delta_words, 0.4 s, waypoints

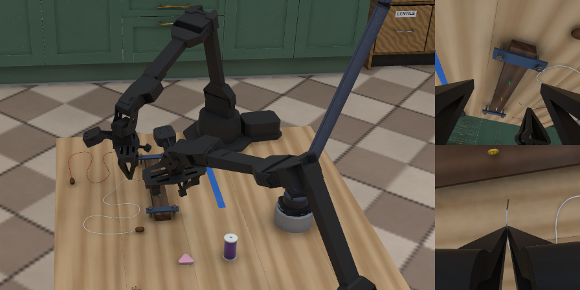R -190 1040 1641, 1 100 1, 9 1 -100, 1. L -72 990 1506, -13 84 52, -92 8 -37, 66. Camera 1888, 2 49 87, 100 -5 0

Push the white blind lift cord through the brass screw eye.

R right 3 down 2 away 1 tipaway 0 close 1 L down 1
